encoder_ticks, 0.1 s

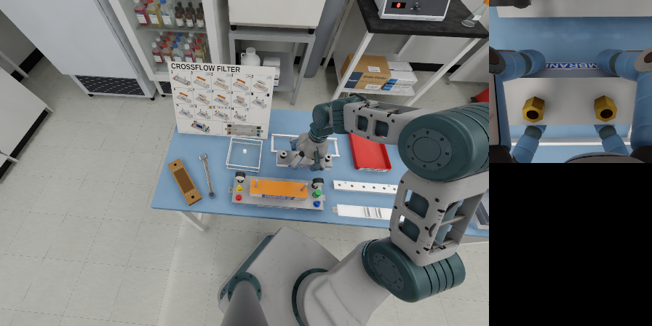R joints 13 -72 28 108 0 43 -24, 416 289 72, 0 0 -100, 12 99 0, 76, tips 0 -48 156, 48 0 157, 0 48 157, -48 0 157. Torso joints 592. Base. Head 43 62. Camera -12 208 744, 34 32 -89, 69 -73 0
2197,1226,2372,3278,2045,2543,1777,76,0,-48,156,48,0,157,0,48,157,-48,0,157,592,0,0,2048,2542,2757

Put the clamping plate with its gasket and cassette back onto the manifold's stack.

2187,1224,2272,3268,2045,2651,1789,62,0,-14,144,-2,0,133,0,-3,133,3,0,133,593,0,0,2048,2542,2757
